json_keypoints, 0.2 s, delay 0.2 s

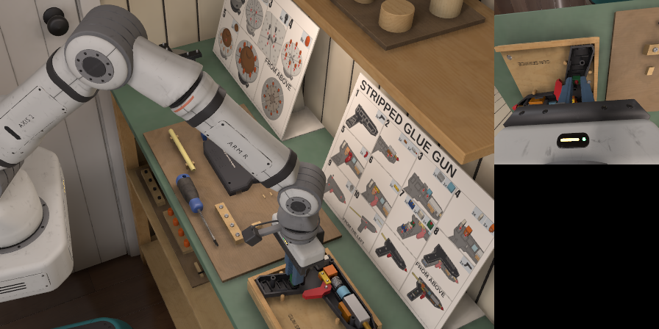R 569 -271 66, 0 0 -100, -17 99 0, 15. Base. Camera 290 -936 1035, 20 69 -69, 96 -27 0
{"arm": {"points": [569.3, -271.2, 186.5, 572.1, -288.2, 66.4, 566.1, -254.0, 66.5]}, "base": [0.0, 0.0, 0.000]}

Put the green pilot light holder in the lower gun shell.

{"arm": {"points": [569.1, -272.0, 182.7, 572.8, -294.0, 62.7, 565.2, -249.9, 62.7]}}
